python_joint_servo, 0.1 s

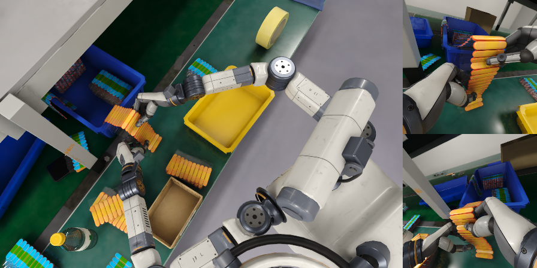R joints 91 -2 -90 65 -100 28 -101, 508 265 975, -20 79 -58, 97 24 0, 0, tips 15 41 124, 21 52 126, 5 54 125, -13 47 121, -27 49 109. L joints 82 89 -97 107 101 -17 46, 484 282 884, 28 -72 -64, -93 -37 0, 13, tips 15 -31 124, 21 -60 125, 4 -60 125, -12 -56 122, -28 -59 109. Torso joints 468. Camera 101 311 1796, 28 -21 -94, -61 -79 -1
right.servo_j([1.584, -0.034, -1.565, 1.141, -1.753, 0.495, -1.757])
right.gripper.move(0.000)
right.move_thumb(0.015, 0.041, 0.124)
right.move_index(0.021, 0.052, 0.126)
right.move_middle(0.005, 0.054, 0.125)
right.move_ring(-0.013, 0.047, 0.121)
right.move_little(-0.027, 0.049, 0.109)
left.servo_j([1.433, 1.552, -1.694, 1.871, 1.758, -0.302, 0.807])
left.gripper.move(0.013)
left.move_thumb(0.015, -0.031, 0.124)
left.move_index(0.021, -0.060, 0.125)
left.move_middle(0.004, -0.060, 0.125)
left.move_ring(-0.012, -0.056, 0.122)
left.move_little(-0.028, -0.059, 0.109)
torso.move(0.468)

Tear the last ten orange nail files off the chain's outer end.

right.move_thumb(0.020, 0.068, 0.110)
right.move_index(0.019, 0.032, 0.117)
right.move_middle(0.005, 0.046, 0.121)
right.move_little(-0.028, 0.049, 0.109)
left.gripper.move(0.006)
left.move_thumb(0.015, -0.035, 0.124)
left.move_index(0.021, -0.055, 0.125)
left.move_middle(0.004, -0.056, 0.125)
left.move_ring(-0.012, -0.052, 0.122)
left.move_little(-0.028, -0.053, 0.109)
